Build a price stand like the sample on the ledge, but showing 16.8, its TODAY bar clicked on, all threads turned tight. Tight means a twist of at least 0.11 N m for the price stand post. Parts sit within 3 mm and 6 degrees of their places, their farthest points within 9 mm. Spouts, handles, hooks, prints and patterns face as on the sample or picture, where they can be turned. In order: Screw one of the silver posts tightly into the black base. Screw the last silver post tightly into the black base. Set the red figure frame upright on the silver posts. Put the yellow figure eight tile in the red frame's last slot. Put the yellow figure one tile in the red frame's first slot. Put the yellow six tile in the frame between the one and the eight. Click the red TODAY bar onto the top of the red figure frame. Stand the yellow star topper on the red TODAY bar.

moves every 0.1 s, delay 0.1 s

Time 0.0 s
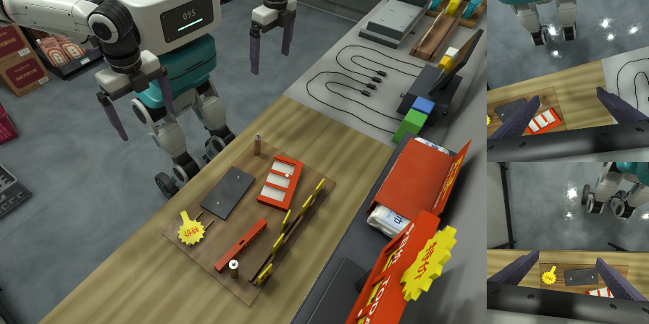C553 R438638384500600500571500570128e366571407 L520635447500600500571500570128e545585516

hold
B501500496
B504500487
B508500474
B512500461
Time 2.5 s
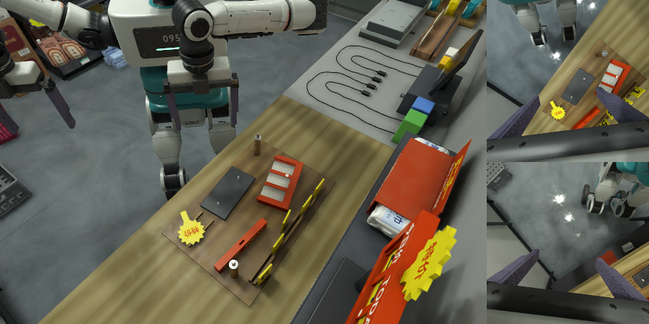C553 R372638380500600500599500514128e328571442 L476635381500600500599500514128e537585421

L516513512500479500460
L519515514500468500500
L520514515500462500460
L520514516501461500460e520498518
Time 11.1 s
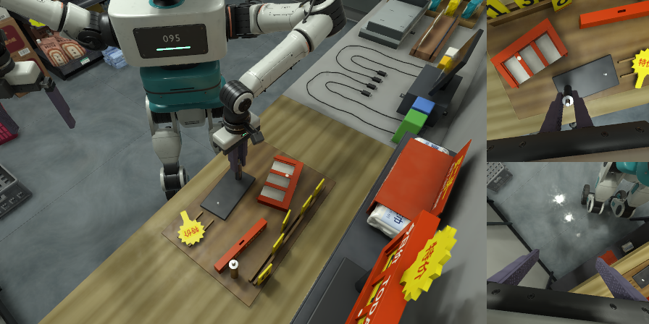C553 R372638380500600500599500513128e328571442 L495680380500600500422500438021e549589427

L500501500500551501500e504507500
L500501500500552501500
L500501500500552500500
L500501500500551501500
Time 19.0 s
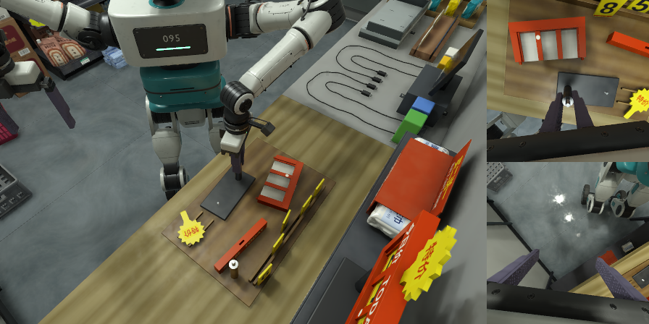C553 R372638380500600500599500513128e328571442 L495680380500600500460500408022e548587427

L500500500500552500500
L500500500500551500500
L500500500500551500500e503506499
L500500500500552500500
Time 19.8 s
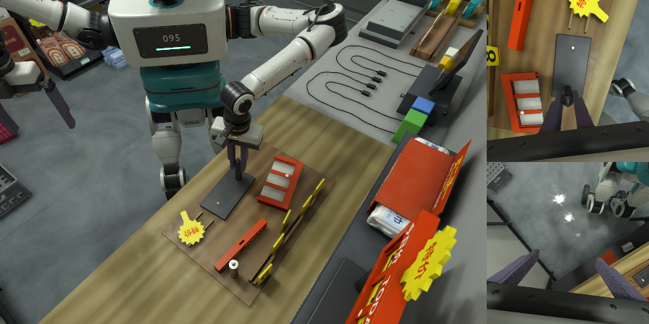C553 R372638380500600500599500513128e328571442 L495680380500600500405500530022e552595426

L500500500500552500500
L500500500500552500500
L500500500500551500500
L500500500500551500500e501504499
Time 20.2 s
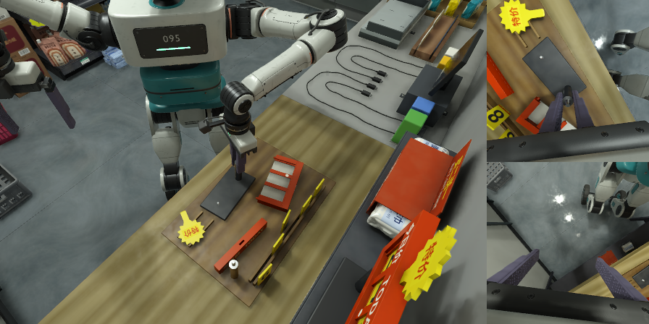C553 R372638380500600500599500513128e328572442 L495680380500600500463500593022e553598426

L500500500500552500500
L500500500500552500500
L500500500500551500500
L500500500500551500500e501504500
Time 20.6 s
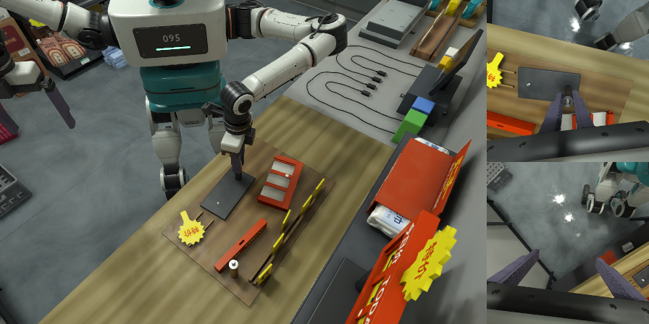C553 R372638380500600500599500513128e328571442 L495680380500600500539500592022e554600426

L500500500500552500500
L500500500500552500500
L500500500500551500500
L500500500500551500500e501502500
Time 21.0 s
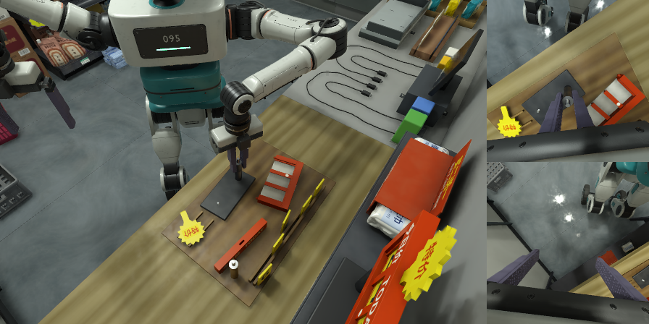C553 R372638380500600500599500513128e328572442 L495680380500600500588500547022e554603426

L500500500500552500500
L500500500500552500500
L500500500500551500500
L500500500500548500510
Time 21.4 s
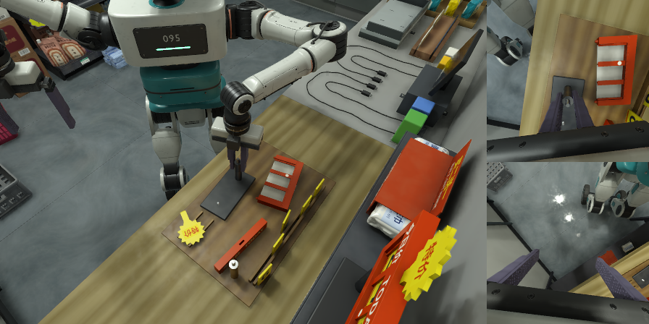C553 R372638380500600500599500513128e328571442 L495680380500600500596500471022e555605425

L500500500500530500508e500500500
L500500500500511500500
hold
hold
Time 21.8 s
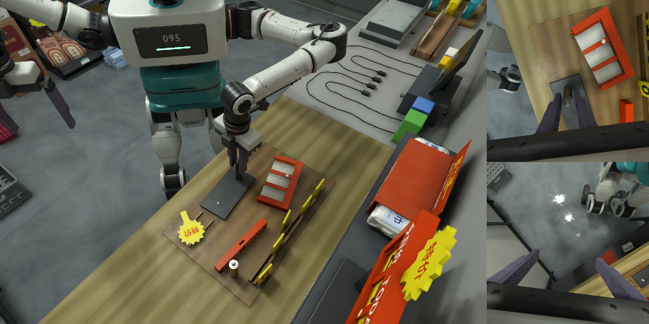C553 R372638380500600500599500513128e328571442 L495680380500600500572500431032e555606425

hold
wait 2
L500500500500478500500
L500500500500456500500
L500500500500449500500e498494500
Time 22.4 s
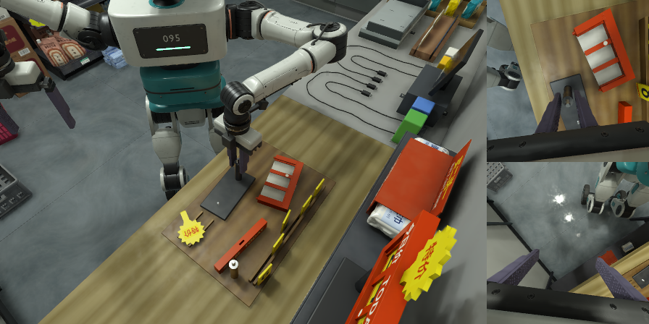C553 R372638380500600500599500513128e328571442 L495680380500600500581500441030e555606425

L500500500500449500500
L500499500500448500500
L500500500500448500500
L500500500500449500500e499494501
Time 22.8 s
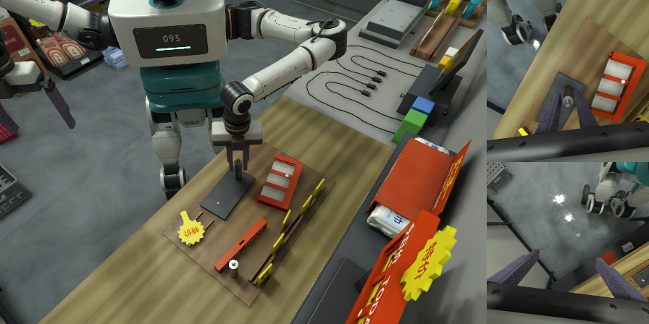C553 R372638380500600500599500513128e328571442 L495680380500600500600500505030e554604425

L500500500500449501500
L500500500500448500500
L500500500500448500500e498494500
L499500500500449500500
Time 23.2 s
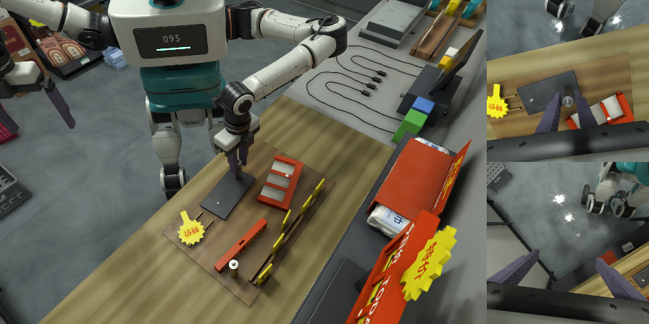C553 R372638380500600500599500513128e328572442 L495680380500600500559500580030e554602426

L499500501500449500500
L500500500500448500500e498493501
L501500500500448500500
L500500500500449500500
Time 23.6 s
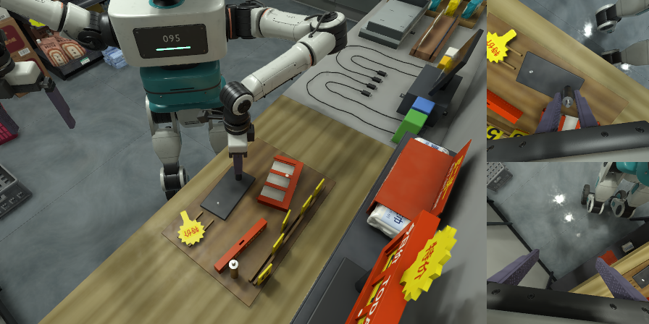C553 R372638380500600500599500513128e328571442 L495680380500600500485500599030e553599426

L500500500500449500500
L500500500500448500500e498492501
L500500500500448500500
L500500500500449500500
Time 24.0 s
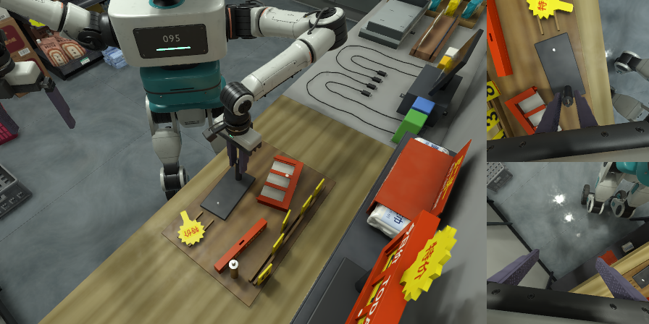C553 R372637380500600500599500514128e328571442 L495680380500600500420500560030e552596426

L500500500500449500500e497493501
L500500500500448500500
L499499500500448500500
L500500500500449500500e495490501
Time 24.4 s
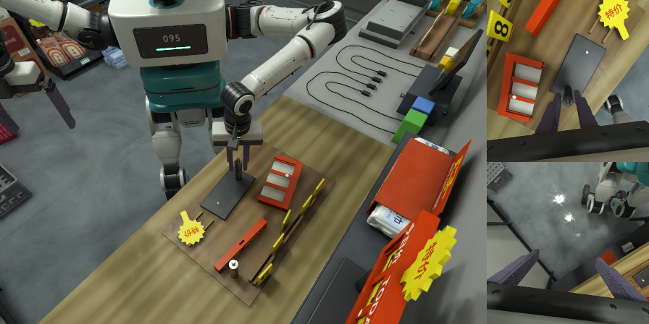C553 R372638380500600500599500513128e328571442 L495680380500600500401500486030e551593426

L500500500500449499500
L500500500500449499500
L500500500500448500500
L500500500500448500500
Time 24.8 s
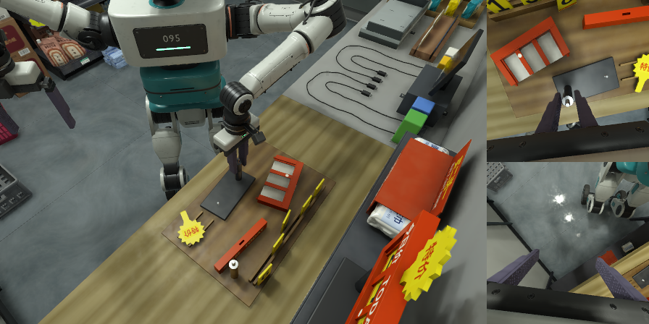C553 R372638380500600500599500513128e328571442 L495680380500600500439500421030e549589427

L500500500500449500500e493488502
L500500500500449500500
L500499500500452500500
L500500500500470500500
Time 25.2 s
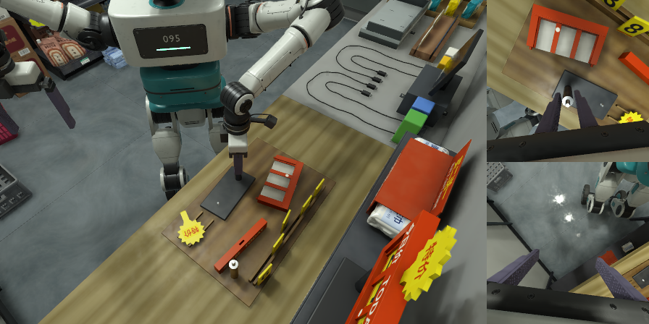C553 R372638380500600500599500513128e328572442 L495680380500600500513500401030e546585428

L500500500500490500500
hold
L500500500500500500497
L500500500500500500496
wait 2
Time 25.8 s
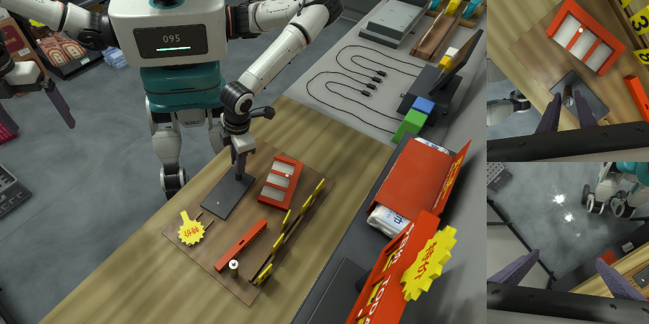C553 R372638380500600500599500513128e328572442 L495680380500600500539500408030e545583428

hold
L500500500500500500497
hold
L500500500500500500497
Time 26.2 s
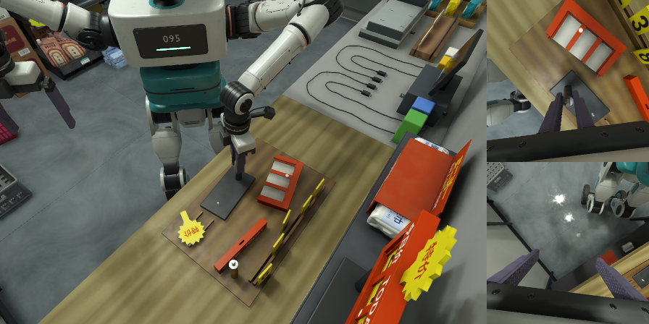C553 R372638380500600500599500513128e328572442 L495680380500600500539500408023e545583428

hold
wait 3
L500500500500522500496
L500500500500543500509
L500500500500551500500
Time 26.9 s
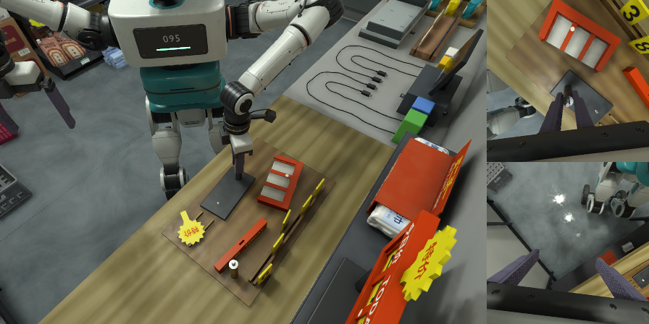C553 R372638380500600500599500513128e328572442 L495680380500600500526500404022e546584428

L500500500500551500500
L500500500500551500500e505508499
L500500500500552500500
L500500500500552500500
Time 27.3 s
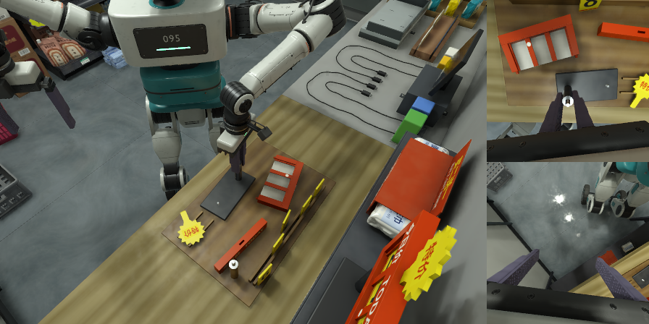C553 R372638380500600500599500513128e328571442 L495680380500600500452500412022e548589427

L500500500500551500500
L500500500500551500500e503507499
L500500500500552500500
L500500500500552500500
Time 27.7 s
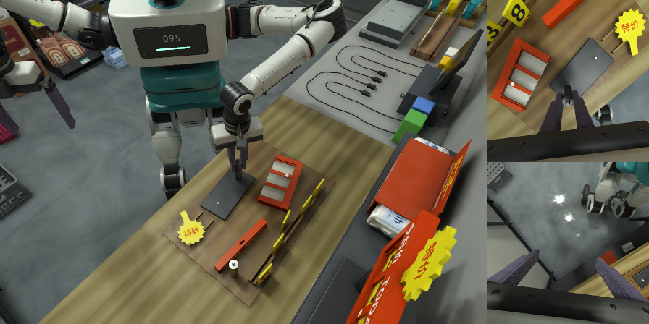C553 R372638380500600500599500513128e328571442 L495680380500600500402500481022e550592427

L500500500500552500500
L500500500500551500500e502505499
L500500500500551500500
L499500500500552500500
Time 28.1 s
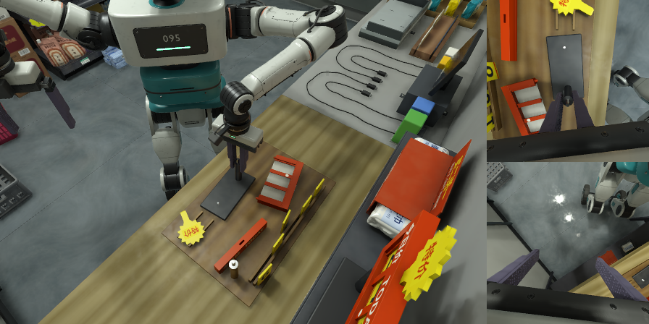C553 R372637380500600500599500513128e328571442 L495680380500600500417500556022e552596426

L499500500500552500500
L499500500500551500500e502505500
L499500500500551500500
L499500500500552500500
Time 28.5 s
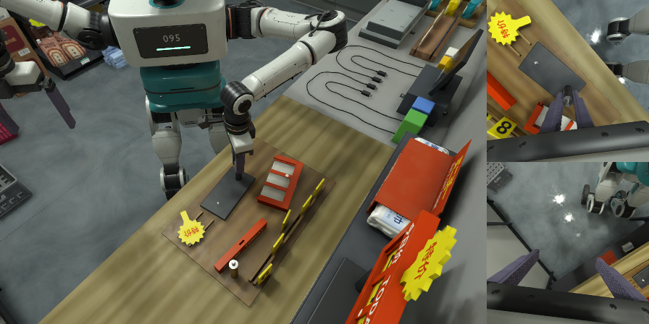C553 R372638380500600500599500513128e328571442 L495680380500600500481500598022e553599426

L499500500500552500500e501505499
L499500500500552500500
L499500500500552500500
L499500500500551500500e500504499
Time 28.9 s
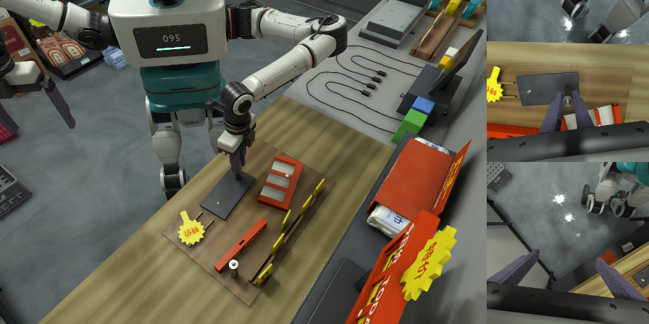C553 R372638380500600500599500513128e328571442 L495680380500600500556500583022e554601426

L499500500500551500500
L500500500500552500500
L500500500500552500500
L500500500500551500500e499501499
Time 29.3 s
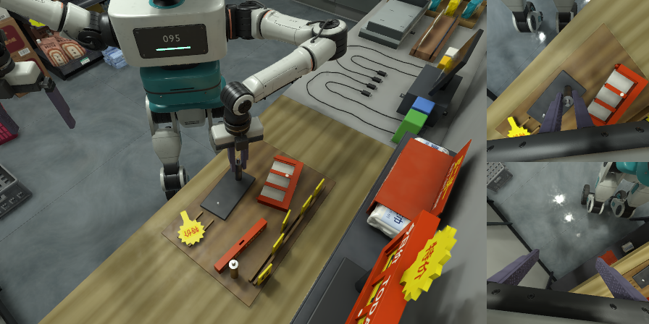C553 R372638380500600500599500513128e328571442 L495681380500600500596500529022e554604426

L500500500500551500500
L500500500500552500500
L500500500500548500510
L500500500500530500508
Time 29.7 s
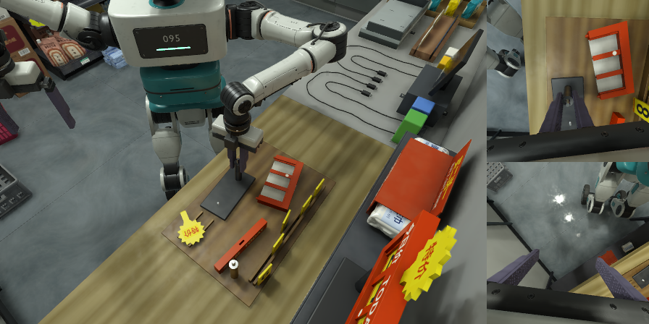C553 R372638380500600500599500513128e328571442 L495681380500600500584500445022e555605425

hold
hold
L500500500500500500500
hold
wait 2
